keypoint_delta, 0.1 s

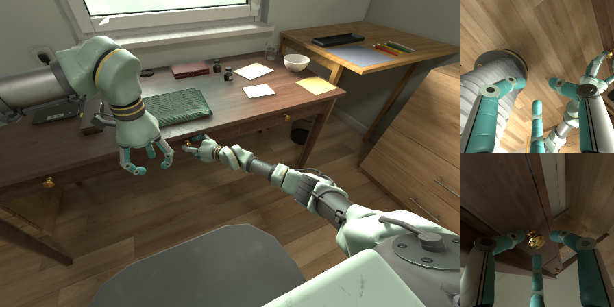R -165 574 594, -77 30 56, -38 47 -79, 48, tips 0 -32 146, 27 16 146, -28 16 147. L -199 372 326, 0 100 0, -35 0 94, 45, tips 0 30 147, 26 -15 147, -26 -16 147. Base. Head -23 46. Camera 1251, 0 72 69, 100 0 0

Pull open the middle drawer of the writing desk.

R488503507503497505499502498t500500500i500500500m500500500 L500500500502500496499500504t500499500i500501500m499500500 B500500500
